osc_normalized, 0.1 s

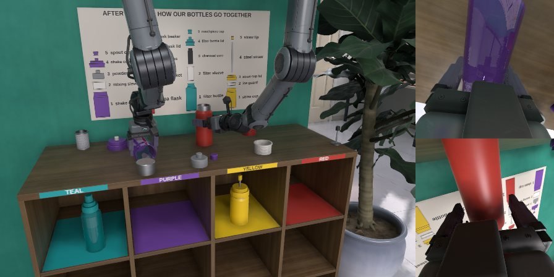R 440 -68 1010, 89 43 -13, -44 90 0, 94. L 333 203 941, 25 4 -97, 14 -99 0, 80. Base. Camera -792 275 1354, 91 -26 -32, -28 -96 0

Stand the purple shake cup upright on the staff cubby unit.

[-0.010, -0.005, -0.003, 0.000, 0.000, 0.000, -1.00, 0.000, -0.001, 0.014, 0.000, 0.002, -0.014, -0.50, 0.000, 0.000, 0.000]
